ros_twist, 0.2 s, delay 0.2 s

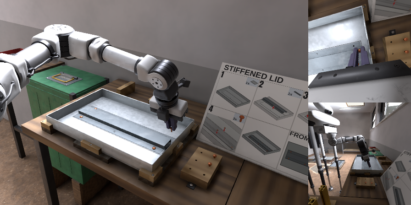R 732 -122 91, 36 7 -93, 22 -98 1, 9. Base. Camera 188 -538 540, 65 60 -47, 70 -72 5

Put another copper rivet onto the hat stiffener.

twist: {linear: {x: -0.005, y: 0.012, z: -0.037}, angular: {x: 0.00, y: 0.00, z: 0.00}}
gripper: {position: 0.000}
cmd_vel: {linear: {x: 0.000, y: 0.000}, angular: {z: 0.00}}
